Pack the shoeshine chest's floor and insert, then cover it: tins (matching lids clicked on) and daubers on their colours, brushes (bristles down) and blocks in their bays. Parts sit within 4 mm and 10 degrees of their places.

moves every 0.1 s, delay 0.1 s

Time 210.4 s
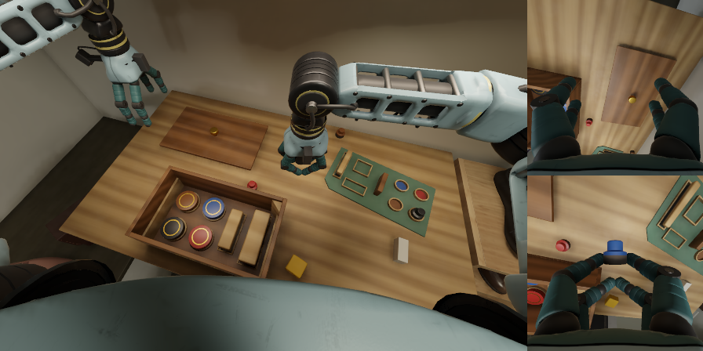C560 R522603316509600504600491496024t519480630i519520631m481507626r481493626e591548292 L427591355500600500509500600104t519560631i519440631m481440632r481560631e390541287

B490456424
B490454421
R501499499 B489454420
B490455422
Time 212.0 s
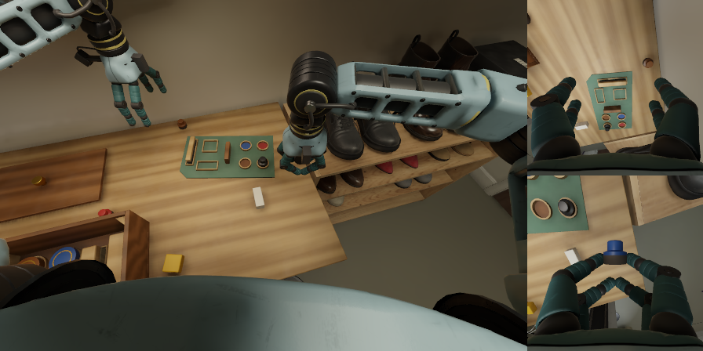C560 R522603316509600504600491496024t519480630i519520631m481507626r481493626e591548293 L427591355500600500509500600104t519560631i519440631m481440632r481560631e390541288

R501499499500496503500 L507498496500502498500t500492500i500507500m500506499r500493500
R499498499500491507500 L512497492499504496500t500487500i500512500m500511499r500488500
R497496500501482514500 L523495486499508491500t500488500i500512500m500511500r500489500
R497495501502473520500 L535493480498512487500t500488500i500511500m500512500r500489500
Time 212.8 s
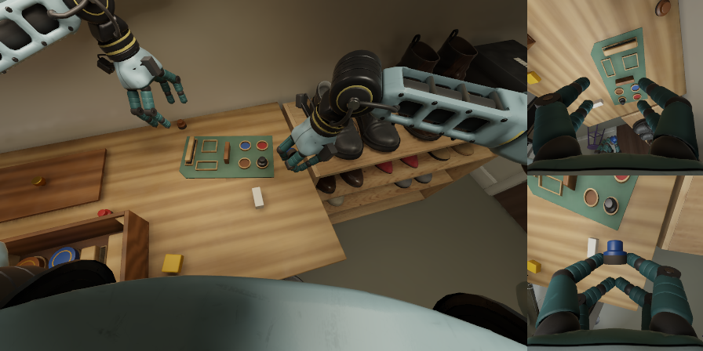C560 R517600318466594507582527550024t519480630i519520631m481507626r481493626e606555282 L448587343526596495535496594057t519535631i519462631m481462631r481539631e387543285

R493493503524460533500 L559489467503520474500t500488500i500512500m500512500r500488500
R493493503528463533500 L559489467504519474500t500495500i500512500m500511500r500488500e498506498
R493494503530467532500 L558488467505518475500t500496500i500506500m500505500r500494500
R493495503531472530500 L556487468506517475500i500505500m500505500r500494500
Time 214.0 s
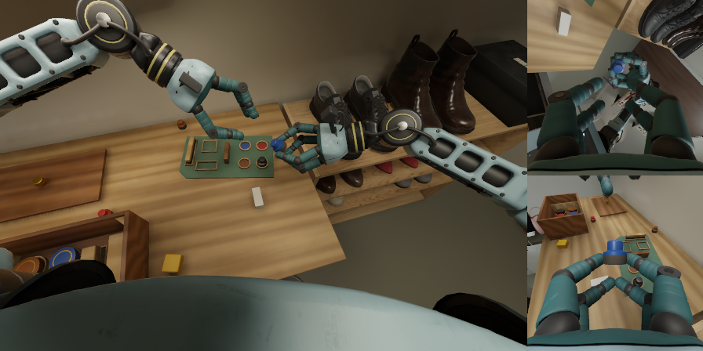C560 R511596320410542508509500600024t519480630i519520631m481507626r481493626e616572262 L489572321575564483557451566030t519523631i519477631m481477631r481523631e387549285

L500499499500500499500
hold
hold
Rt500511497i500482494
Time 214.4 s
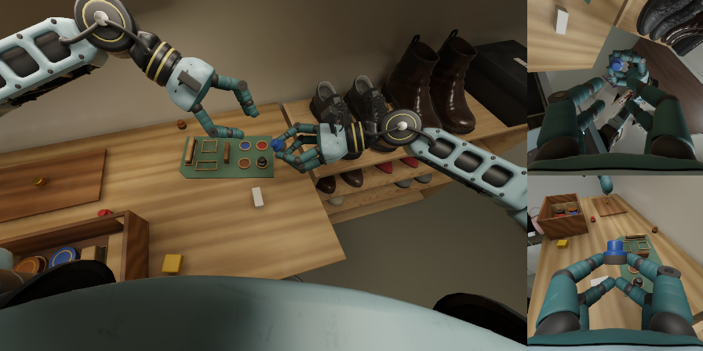C560 R511596320410542508509500600024t519480630i519520631m481507626r481493626e616572262 L489572321576563483556450566030t519523631i519477631m481477631r481523631e386549285

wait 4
R498499498
hold
hold
hold
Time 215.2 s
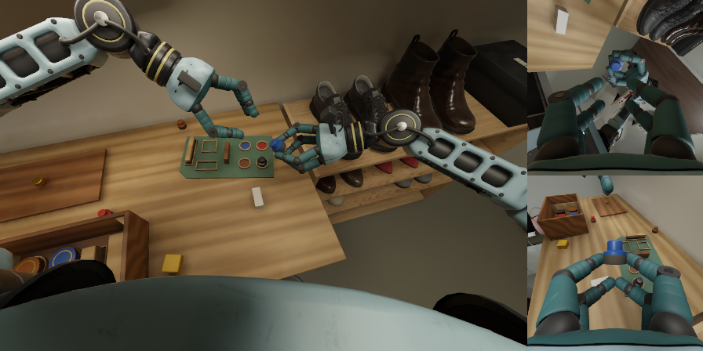C560 R511596320410542508509500600024t519480631i519520631m481507626r481493626e616572262 L489572321576563483556450566030t519523631i519477631m481477631r481523631e386549285

hold
L504503498500500498500
L508508498500501496500
L514516497499502492500
L520522496498502489500
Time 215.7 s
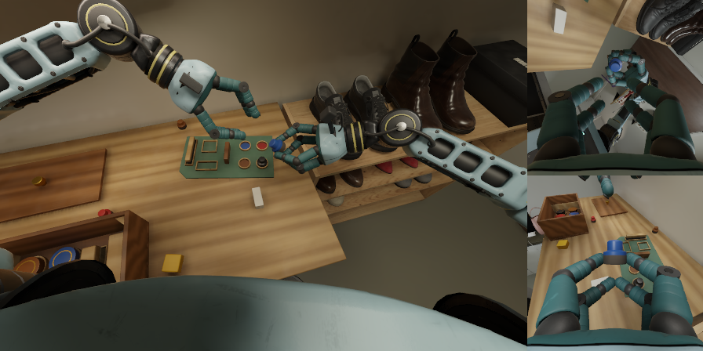C560 R511596320410542508509500600024t519480631i519520631m481507626r481493626e616572262 L490573321577562483555449566030t519523631i519477631m481477631r481523631e387550285

L525524495498501490500
L528522493
L525517493e511505512
L520512494
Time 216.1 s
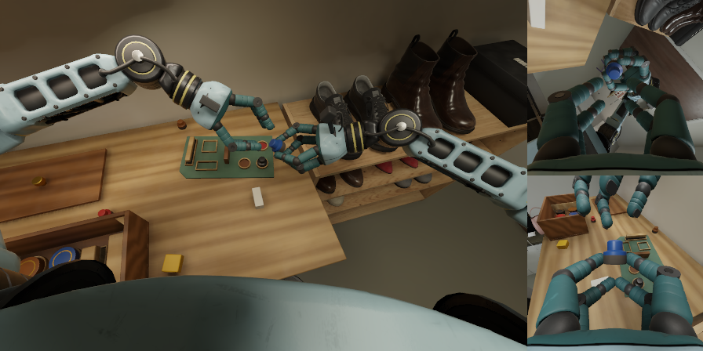C560 R511596320410542508509500600024t519480631i519520631m481507626r481493626e616572262 L498581319583553480551445566030t519523631i519477631m481477631r481523631e389555288

L514508495
L510506496
hold
hold
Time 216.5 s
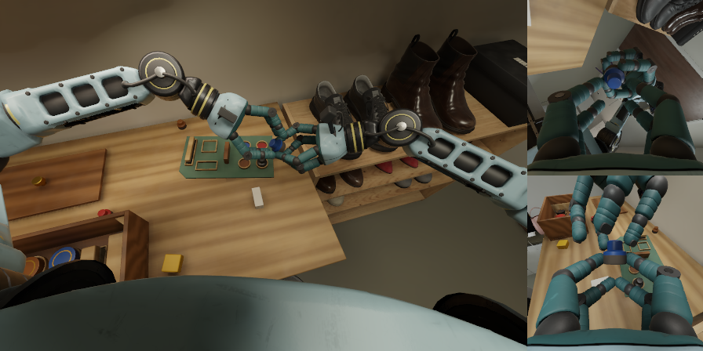C560 R511596320410542508509500600024t519480631i519520631m481507626r481493626e616572262 L505585318583552480551445566030t519523631i519477631m481477631r481523631e392556291

hold
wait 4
L500500499t500495500i500506500m500505500r500494500
L501500499
Lt500495500i500506500m500505500r500494500
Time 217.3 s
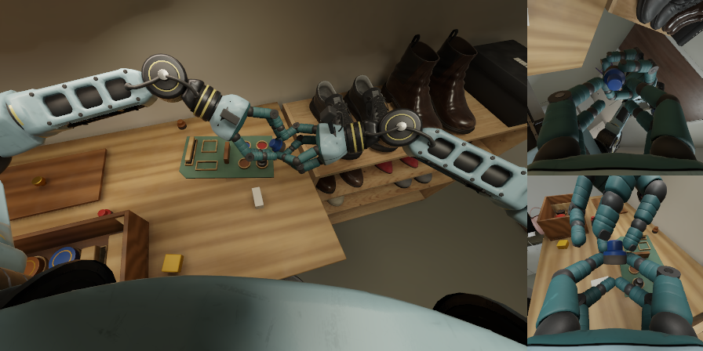C560 R511596320410542508509500600024t519480631i519520631m481507626r481493626e616572262 L505585318583552480551445566025t519520631i519479631m481479631r481521631e392556291

Lt500495500i500506500m500505500r500495500
Lt500498499i500504499m500504499r500496499
Lt500495498i500509497m500508497r500491497
Lt500492497i500514494m500512495r500488495
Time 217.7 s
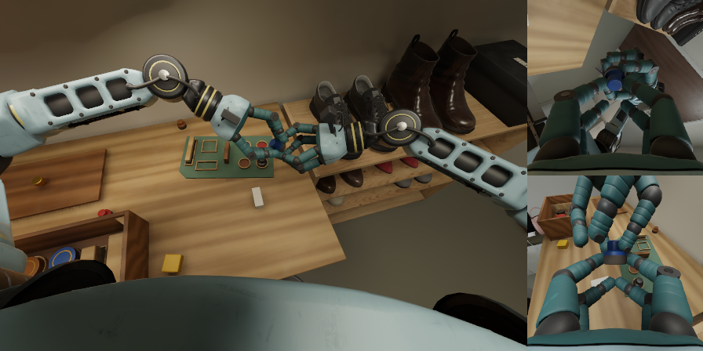C560 R511596320410542508509500600024t518480631i519520631m481507626r481493626e616572262 L505585318583552480551445566017t519516631i519483632m481485631r481515631e392556291

hold
Lt500492497i500514495m500507497r500493497
Lm500504499
hold
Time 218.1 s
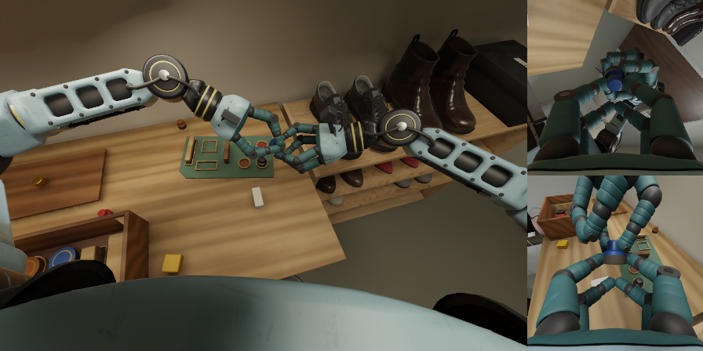C560 R511595320410542508509500600024t518480631i519520631m481507626r481493626e616572262 L505585318583552480551445566015t519515630i519484631m481493627r481506628e392556291

hold
Rt500505499i500491498m500499500r500501500
R501499499t500499500i500499500m500501500r500501500
R505497498t500498500i500502500m500502500r500498500
R510495498t500496500i500504500m500504500r500496500
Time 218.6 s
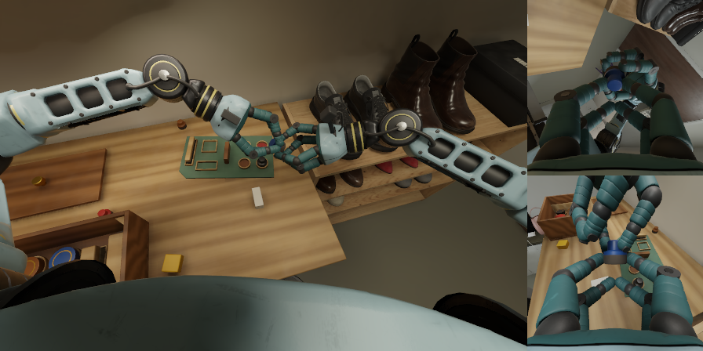C560 R511595320410542508509500600026t518479631i519522631m481508627r481493627e616572262 L505585318583552480551445566015t519515630i519484631m481493628r481506628e392556291

R520490497t500493500i500507500m500512502r500487502
R529486497t500494500i500507500m500514503r500485503
R537482496t500497500i500502500m500513503r500486503
R537482496500499499500m500509503 L500500499
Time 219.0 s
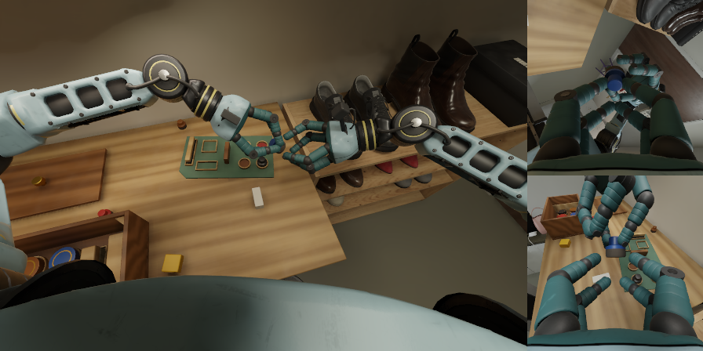C560 R518592319410542509509500600040t518472631i519528631m481519629r481481629e620568256 L505585318583552480551445566015t519515630i519484631m481493628r481506628e392556291

R530487495500499496500t500501500m500506502r500494502 L498503503501501502500
R521493494499499490500m500504501 L494508509501501504500
R521498490498500480500 L489515519502501510500
R526499486497500470500 L485522528504502516500
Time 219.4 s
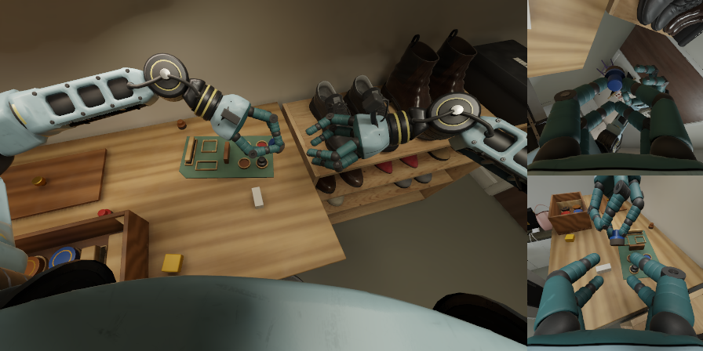C560 R528588318412546508509500600038t518473631i519527631m481525631r481474631e622565252 L504586319582554480552445565015t519515630i519484631m481493628r481506628e393556292

R536500480496500459500 L481529537506503525500
R543500477496500451500e499480512 L479533542507504532500
R546501477496500448500e495482521 L478537545508505538500
R543501479497500451500 L478538546508506539500e550480530
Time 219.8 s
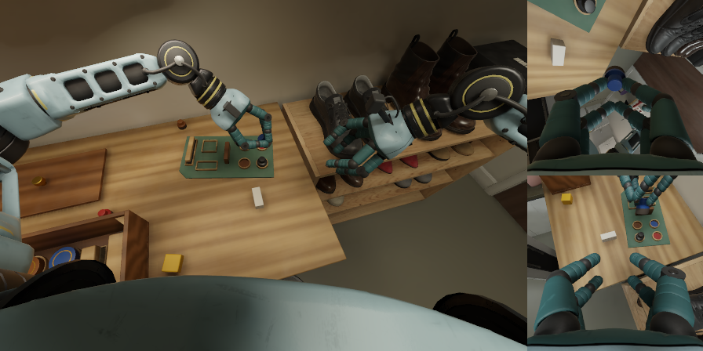C560 R542589311445583504508500600038t518473631i519527631m481527631r481474631e623556254 L497598333561577481570460560015t519515630i519484631m481493628r481506628e403552300

R536500483497500458500e491491526 L479537543508506537500
R528499486497500466500 L481535539507505533500
R519500489498500476500 L484534530506504527500
R512500492498500484500 L488531524504503520500
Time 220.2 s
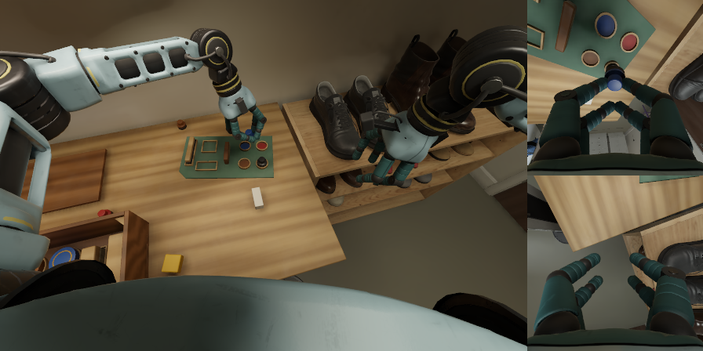C560 R555590305490599501509500600038t518473631i519527631m481527631r481473631e620553261 L490611347522596485585488552015t519515630i519484631m481493628r481506628e420548308

R506500495499500491500 L492530514503502513500
L496529507502501507500
L498524502
L499517500
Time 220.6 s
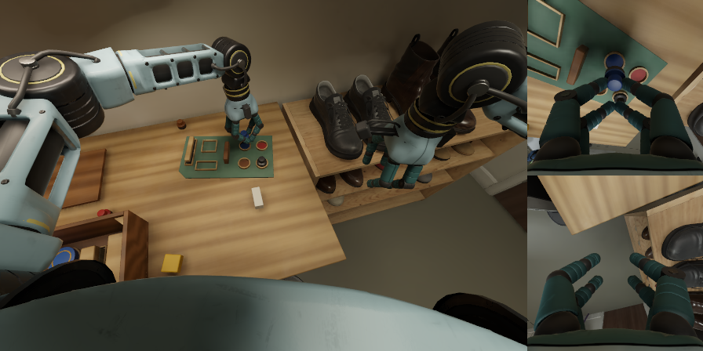C560 R558590303500600500509500600038t518473631i519527631m481527631r481474631e619553262 L487622353507599487587500550015t519515630i519484631m481493628r481506628e427551310

L499509499
L499504499501500500500
hold
hold
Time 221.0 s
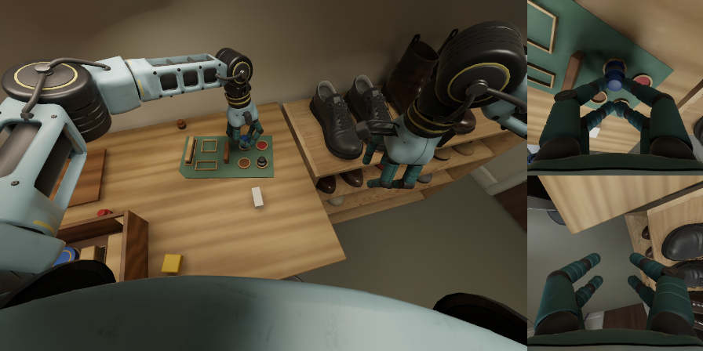C560 R558590303500600500509500600038t518473631i519527631m481527631r481474631e619553262 L487625353507599488587500550015t519515630i519484631m481493628r481506628e427552310

hold
L500499499
hold
L499501499499500499500
L499505500498499498500
L498509500497499498500
L499510500
